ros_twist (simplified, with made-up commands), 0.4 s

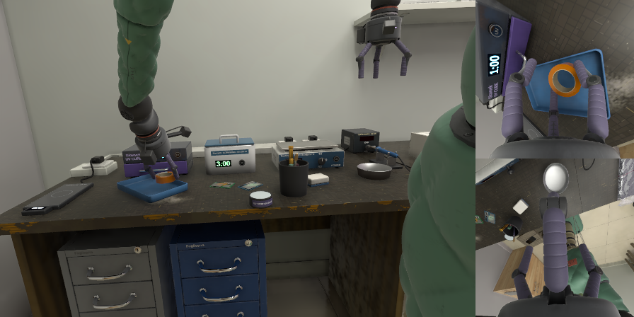R 576 -153 297, 0 0 -100, 0 -100 0, 102. L 728 447 56, 53 -19 -83, -68 -68 -28, 67. Camera -85 401 272, 95 -21 -23, -22 -97 -5

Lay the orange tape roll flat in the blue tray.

right_twist: {linear: {x: 0.000, y: 0.000, z: 0.000}, angular: {x: 0.00, y: 0.00, z: 0.00}}
right_gripper: {position: 0.102}
left_twist: {linear: {x: 0.002, y: -0.004, z: 0.001}, angular: {x: 0.00, y: 0.00, z: 0.00}}
left_gripper: {position: 0.063}
